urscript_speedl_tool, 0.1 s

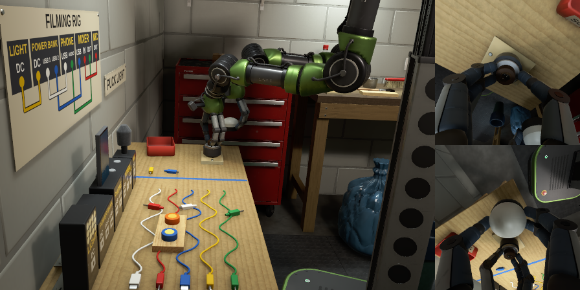R 59 338 1340, 0 100 0, 92 0 -39, 47, tips 0 -32 145, 12 33 146, -12 32 147. L -1 366 1225, 3 100 -5, -49 6 87, 33, tips 0 25 145, 12 -25 146, -12 -25 146. Camera 1232, 1 30 95, 100 -5 0

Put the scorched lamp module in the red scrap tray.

speedl(in_tool([0.000, 0.000, 0.000, 0.00, 0.00, 0.00]), a=5) # right
rq_move(189) # right
set_thumb([0.000, 0.000, 0.000]) # right
set_index([0.000, 0.000, 0.000]) # right
set_middle([0.000, 0.000, 0.000]) # right
speedl(in_tool([0.000, 0.000, 0.000, 0.00, 0.00, -0.09]), a=5) # left
rq_move(201) # left
set_thumb([0.000, -0.011, 0.000]) # left
set_index([0.000, 0.013, 0.000]) # left
set_middle([0.000, 0.013, 0.000]) # left
